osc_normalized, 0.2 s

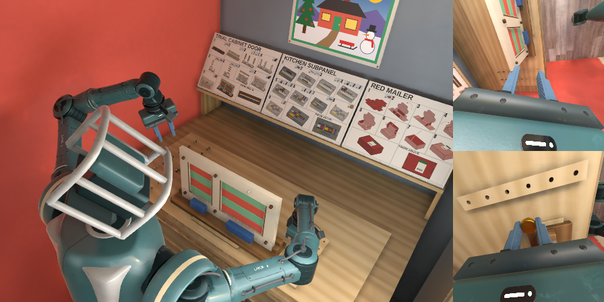R 592 -236 73, 0 0 -100, -100 -1 0, 28. L 407 217 449, 25 0 -97, -89 40 -23, 36. Base. Camera -256 -565 1154, 62 49 -61, 64 -77 3

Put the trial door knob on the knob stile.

[-0.001, -0.002, 0.004, -0.001, -0.006, 0.014, 1.00, 0.000, 0.000, 0.000, 0.000, 0.000, 0.000, 0.35, 0.000, 0.000, 0.000]
